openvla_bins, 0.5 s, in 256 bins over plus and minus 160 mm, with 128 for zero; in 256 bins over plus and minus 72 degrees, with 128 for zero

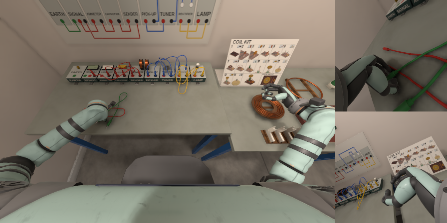R 410 -89 492, -85 -17 49, 42 -78 46, 11, tips 15 23 91, 14 56 91, 5 36 62. L -383 46 644, -1 50 86, 94 29 -16, 11, tips 15 -23 90, 14 -57 91, 5 -37 62. Base. Head 0 55. Camera 577, 0 -50 -86

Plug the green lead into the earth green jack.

128 128 128 128 128 128 35 128 128 128 128 128 128 128 128 128 128 128 128 128 128 128 8 128 126 128 129 134 128 128 128 128 128 128 128 128 128
